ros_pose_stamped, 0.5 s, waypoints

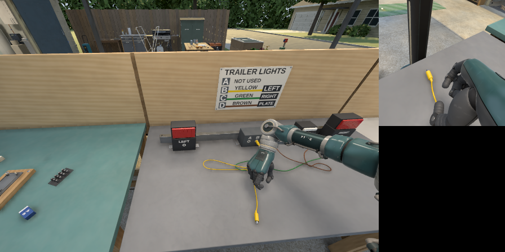R 410 -324 76, -38 -16 -91, -49 87 5, 14, tips 18 26 107, 18 67 108, 7 43 74, -10 40 66, -22 39 59. Base. Camera 140 -12 591, 79 -6 -60, -8 -100 0
pose: {position: {x: 0.4102, y: -0.3236, z: 0.0762}, orientation: {x: 0.250, y: -0.945, z: 0.030, w: 0.209}}
gripper: {position: 0.0142}
thumb: {thumb_x: 0.0176, thumb_y: 0.0262, thumb_z: 0.1065}
index: {index_x: 0.0177, index_y: 0.0674, index_z: 0.1078}
middle: {middle_x: 0.0066, middle_y: 0.0434, middle_z: 0.0742}
ring: {ring_x: -0.0100, ring_y: 0.0401, ring_z: 0.0659}
little: {little_x: -0.0217, little_y: 0.0386, little_z: 0.0594}
base: {forward: 0.0000, left: 0.0000, turn_left: 0.000}

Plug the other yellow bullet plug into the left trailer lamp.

pose: {position: {x: 0.3626, y: -0.2964, z: 0.0498}, orientation: {x: -0.049, y: -0.977, z: -0.019, w: 0.206}}
gripper: {position: 0.0144}
thumb: {thumb_x: 0.0176, thumb_y: 0.0260, thumb_z: 0.1065}
middle: {middle_x: 0.0066, middle_y: 0.0435, middle_z: 0.0743}
ring: {ring_x: -0.0100, ring_y: 0.0399, ring_z: 0.0655}
little: {little_x: -0.0212, little_y: 0.0384, little_z: 0.0592}
base: {forward: 0.0002, left: 0.0001, turn_left: 0.001}
